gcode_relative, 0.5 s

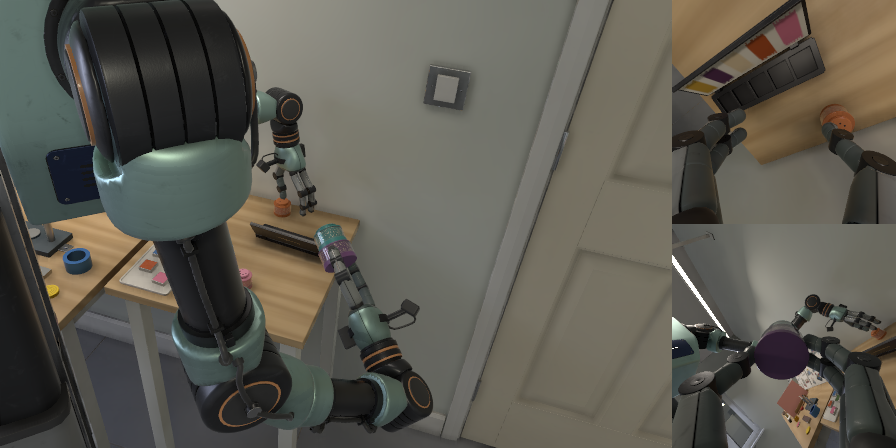R 363 -8 238, 2 91 42, 51 35 -78, 47, tips 0 -36 145, 12 28 146, -12 28 146. L 467 396 82, 9 -14 -99, -17 97 -15, 84, tips 0 51 145, 12 -50 147, -12 -50 147. Base. Camera 4 -591 804, 41 70 -58, 88 -46 7

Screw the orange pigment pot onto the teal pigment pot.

T1 G91 G1 X-0.4 Y-0.7 Z1.9 A4.4 B-30.9 C-16.0 S31.7
T2 G91 G1 X-1.5 Y61.9 Z-8.3 A8.9 B1.7 C9.6 S83.9
